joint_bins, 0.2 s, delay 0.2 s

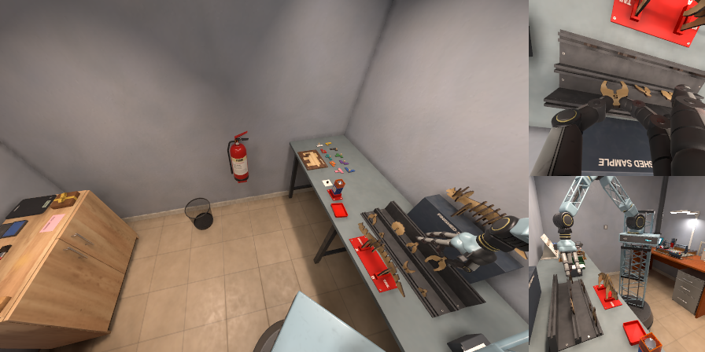R joints 38 43 18 103 -14 34 -70, 688 -255 180, 7 7 -100, 54 84 9, 7, tips 0 -18 175, 30 103 173, 0 13 177, -30 98 175. Torso joints 680. Base. Camera 8 247 979, 59 39 -71, 55 -83 0

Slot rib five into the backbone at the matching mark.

133 120 142 140 121 128 103 0 128 128 128 128 128 128 128 128 128 128 128 128 128 128 128 128
